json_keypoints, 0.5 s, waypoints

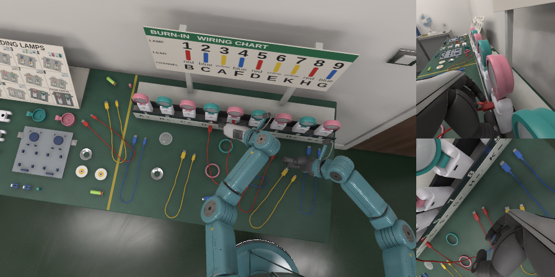R 548 92 152, 5 97 -24, 9 -24 -97, 11, tips 18 28 106, 17 66 108, 6 43 74. L 667 285 133, 52 5 -86, 12 -99 2, 12, tips 17 -28 106, 17 -66 108, 7 -44 69. Base. Camera 291 333 1357, 24 3 -97, 15 -99 1
{"right": {"points": [542.5, -25.0, 180.1, 547.0, 95.3, 167.2, 549.7, 87.8, 136.7], "thumb": [17.7, 28.3, 106.3], "index": [17.2, 66.4, 108.1], "middle": [6.4, 43.1, 74.4]}, "left": {"points": [605.3, 279.6, 235.5, 669.1, 269.0, 133.1, 665.3, 301.2, 132.6], "thumb": [16.6, -27.6, 106.1], "index": [17.3, -66.2, 108.0], "middle": [6.7, -43.8, 69.2]}, "base": [0.0, 0.0, 0.000]}

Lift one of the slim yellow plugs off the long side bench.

{"right": {"points": [543.8, -31.1, 179.1, 544.7, 89.1, 164.9, 549.1, 81.4, 134.7], "thumb": [17.7, 27.6, 106.9], "index": [17.0, 66.1, 108.0], "middle": [6.4, 43.2, 74.6]}, "left": {"points": [602.3, 279.2, 240.5, 666.1, 268.7, 138.1, 662.3, 300.6, 137.5], "thumb": [17.0, -28.0, 106.2], "index": [17.1, -66.0, 108.1], "middle": [6.7, -43.8, 73.9]}, "base": [-0.1, 0.1, 0.000]}
